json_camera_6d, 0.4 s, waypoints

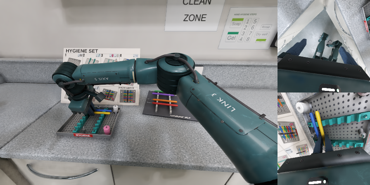R -203 83 492, 2 64 77, -6 77 -64, 9. L -321 115 153, 0 88 47, 80 -28 53, 110. Base. Head -19 28. Camera 1218, 0 -88 -47
{"right": {"position": [-0.203, 0.083, 0.492], "rotation": [0.998, 0.031, -0.056, -0.059, 0.768, -0.637], "gripper": 0.009}, "left": {"position": [-0.321, 0.115, 0.153], "rotation": [-0.596, -0.380, 0.708, 0.803, -0.279, 0.526], "gripper": 0.110}, "base": [0.000, 0.000, 0.000], "head": [-0.338, 0.486]}

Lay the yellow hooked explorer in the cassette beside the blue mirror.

{"right": {"position": [-0.204, 0.085, 0.494], "rotation": [0.998, 0.036, -0.060, -0.066, 0.769, -0.636], "gripper": 0.000}, "left": {"position": [-0.321, 0.114, 0.154], "rotation": [-0.596, -0.380, 0.708, 0.803, -0.279, 0.526], "gripper": 0.110}, "base": [0.000, 0.000, 0.000], "head": [-0.337, 0.486]}
